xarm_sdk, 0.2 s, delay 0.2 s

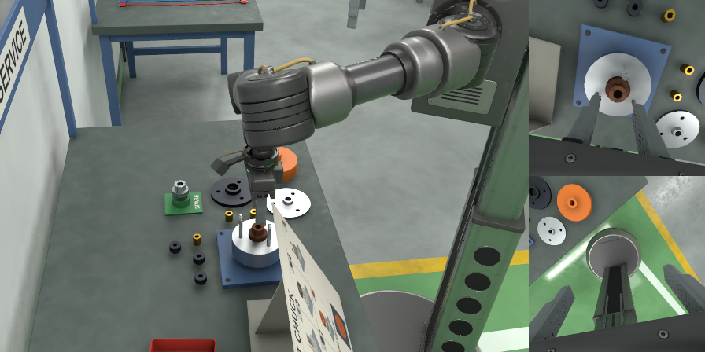R 299 -101 410, 0 0 -100, 0 -100 0, 110. L 391 351 142, -1 0 -100, 42 -91 0, 40. Base. Camera 130 1256 957, 21 -76 -61, -96 -29 3
right.set_servo_cartesian([299.0, -100.7, 410.5, 180.0, 0.0, 0.0])
right.set_gripper_position(850)
left.set_servo_cartesian([390.9, 350.5, 141.8, -179.9, 0.3, 25.0])
left.set_gripper_position(307)
base.move(0.0, 0.0, 0.0)

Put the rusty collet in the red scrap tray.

right.set_servo_cartesian([299.8, -100.8, 410.2, 180.0, 0.0, 0.0])
left.set_servo_cartesian([391.8, 350.3, 95.3, -179.9, 0.2, 25.0])
